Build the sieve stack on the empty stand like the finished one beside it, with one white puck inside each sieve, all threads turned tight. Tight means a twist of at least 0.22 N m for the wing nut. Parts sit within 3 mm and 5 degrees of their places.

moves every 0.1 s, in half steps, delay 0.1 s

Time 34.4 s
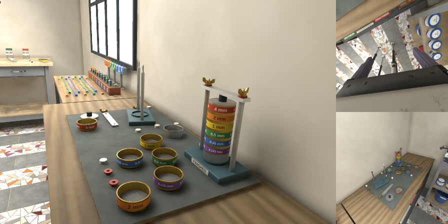C518 R387526384500600500526500403110e317503339

hold
R500494500
R500480500e500482500
R500466500e500466500
R500462500e498458499
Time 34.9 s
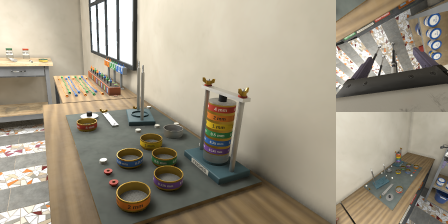C518 R387523384500600500526500403110e317501339

R500472500e498470499
Re500484500
hold
hold
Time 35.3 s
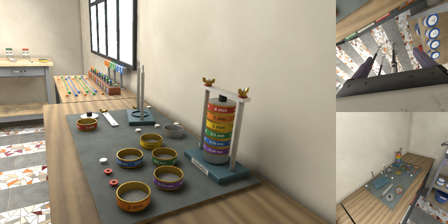C518 R387518384500600500526500403110e317495339

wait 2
R511508504500502500500
R528518510500506500500
R553534519500512500500
R574546525500518500497
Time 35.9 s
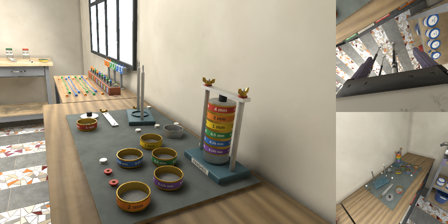C518 R388519385500600500525500403110e319495339

R585554529500520500500e571488511
R589556530501520498500e576490515
R591556531501520498500e579492518
R593556532501522498497
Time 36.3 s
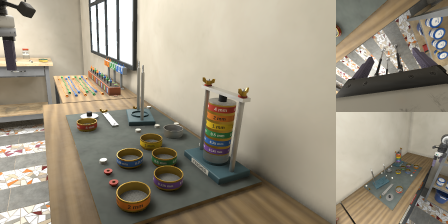C518 R405530391499600500512500401107e333493341

R593558532501522498500
R593558532499520497500e588522521
R593556532499520497500e589532524
R593556532501522498497e585526531
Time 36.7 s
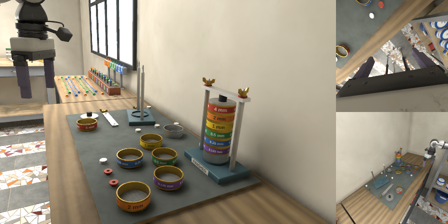C518 R424542397500600500497500400104e351494345

R593558532501522498500e581524536
R591558531501520498500
R593558532501520498500
R593556532501522498500
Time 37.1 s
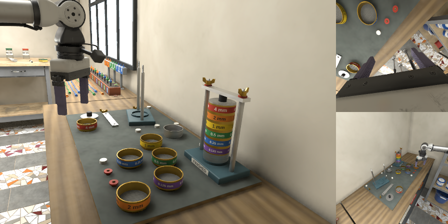C518 R443554403500600500482500402101e368500352

R593556532501522498500
R593558532500522500496
R593558532500520500500
R593558532501520498495
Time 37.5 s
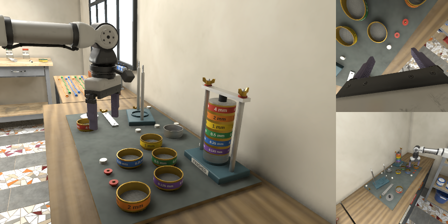C518 R461566409499600500467500406101e384507363

R593558532501522498500
R593558530499522497500
R591556531499520497500
R585552529501518498500
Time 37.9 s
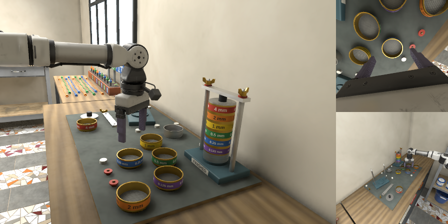C518 R480577415499600500454500411096e398516379

R565540521501516498500
R542528513501510498500
R521514506
hold
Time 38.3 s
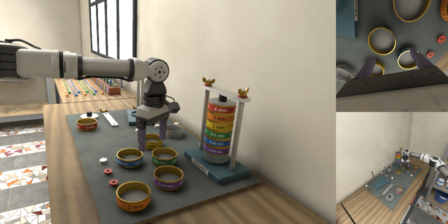C518 R493586420500600500444500417096e406523396

hold
hold
B501502500
B504506500
B508513500
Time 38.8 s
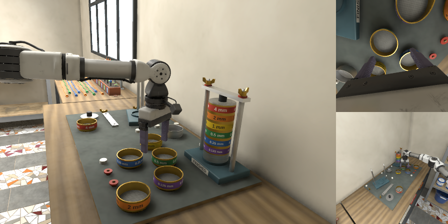C518 R494587420500600500444500417096e407524398

B513521500
B517528500
B521533500
B523537500
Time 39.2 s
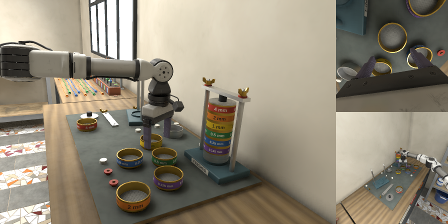C518 R497586429500600500444500417096e409524406

B525540499
B526542499
B527543500
B526542500
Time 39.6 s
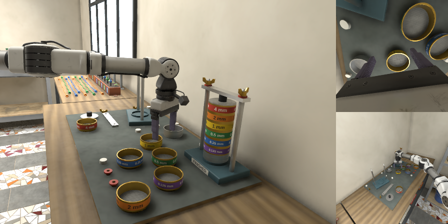C518 R502587444500600500444500417096e415524424

B525539500
B522536500
R501500498500502500500 B519531500
B516525500
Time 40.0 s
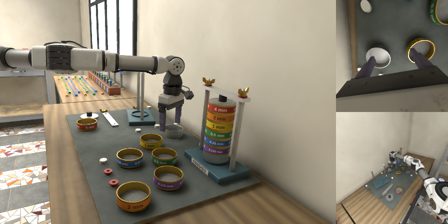C518 R507587463500600500444500417096e420524443

B512519500
B507512500
R498498499
hold
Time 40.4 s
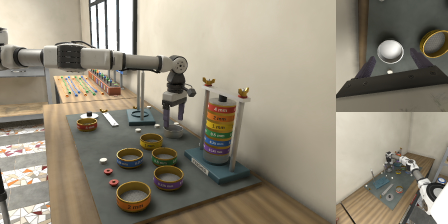C518 R511587475500600500443500418096e423524453

hold
hold
hold
hold
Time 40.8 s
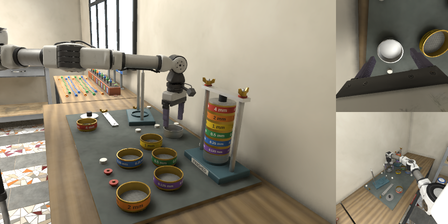C518 R511587475500600500443500417096e423524452

hold
hold
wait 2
R501508503
R502518505
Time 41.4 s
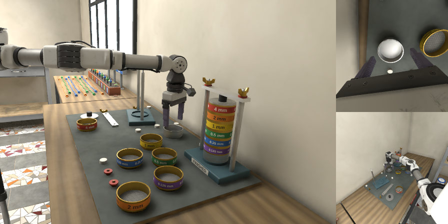C518 R511586475500600500444500417096e423524453

R502530505
R502534505
R501532504
R501524503
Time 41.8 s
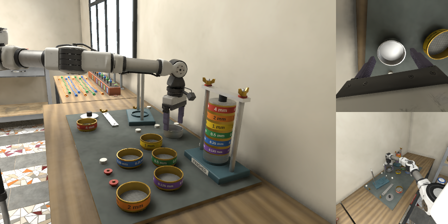C518 R511592476500600500444500417096e424527454

R500514500
hold
hold
R501500498500500500460
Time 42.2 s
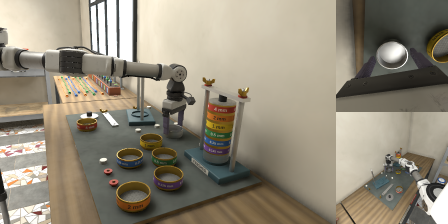C518 R511595476500600500444500417096e424528454

R500500500500500500460
R500500500500500500460
hold
hold
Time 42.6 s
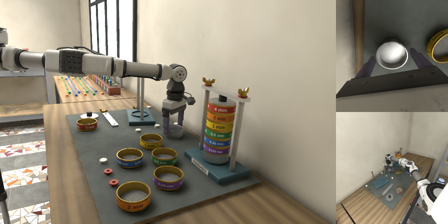C518 R511595476500600500444500417090e424528454

R500500500500500500460
R500500500500500500490
R500500500500500500490
R500500500500500500490
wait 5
R498482499
R492464499
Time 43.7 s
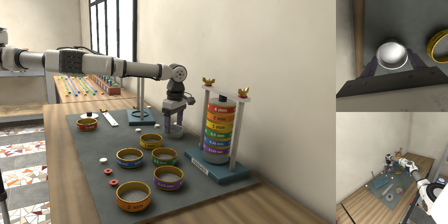C518 R511595476500600500444500417079e424528454

R468442495
R438436490
R410454484
R390478481
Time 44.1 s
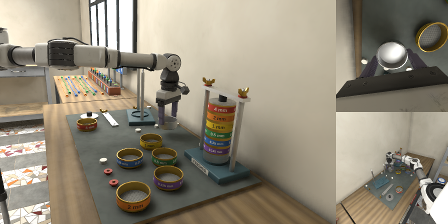C518 R503584475501600500444500417079e420521444

R382496480
R381500482
R380502486
R381502493
